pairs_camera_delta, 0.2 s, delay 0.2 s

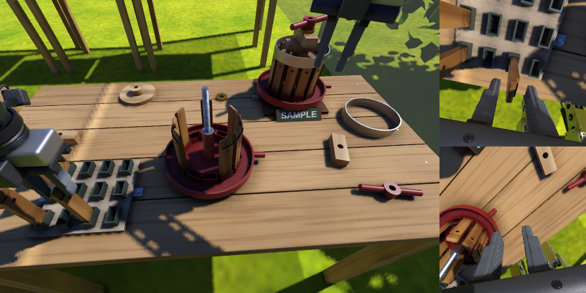R 194 -150 366, 0 66 75, 90 33 -29, 25. L -283 73 363, 0 66 75, 100 -5 4, 32. Base. Head -3 49. Camera 466, 0 -65 -76

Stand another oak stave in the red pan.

L: position x=+0 y=+17 z=+19 rotation rx=+0.1 ry=-0.3 rz=-0.3 | base forward=+0 left=+0 turn_left=+0.0 | head pan=-0.2 tilt=-0.1
